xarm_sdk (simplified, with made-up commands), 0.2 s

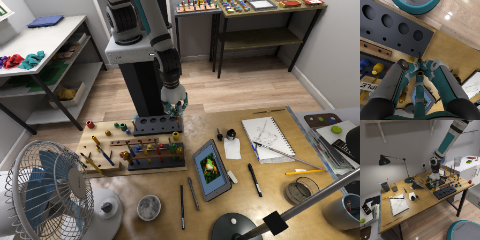R 457 219 137, -1 3 -100, 51 86 2, 10, tips 0 -11 146, 11 -4 146, 7 11 146, -9 11 145, -12 -4 145. Base. Camera 964 244 668, -65 -2 -76, 6 100 -7
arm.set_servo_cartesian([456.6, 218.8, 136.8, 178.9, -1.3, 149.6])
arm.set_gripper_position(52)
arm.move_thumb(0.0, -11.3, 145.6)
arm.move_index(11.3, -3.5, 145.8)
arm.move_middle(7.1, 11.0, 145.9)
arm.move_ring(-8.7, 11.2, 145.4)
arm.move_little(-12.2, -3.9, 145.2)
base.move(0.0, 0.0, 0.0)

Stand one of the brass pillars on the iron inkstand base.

arm.set_servo_cartesian([456.8, 218.6, 112.7, 178.9, -1.3, 149.6])
arm.set_gripper_position(0)
arm.move_thumb(0.0, 2.3, 136.9)
arm.move_index(-7.8, 5.5, 131.8)
arm.move_middle(-6.6, -7.2, 130.9)
arm.move_ring(5.5, -3.7, 132.4)
arm.move_little(7.7, -0.5, 132.2)
base.move(-0.1, 0.1, 0.0)
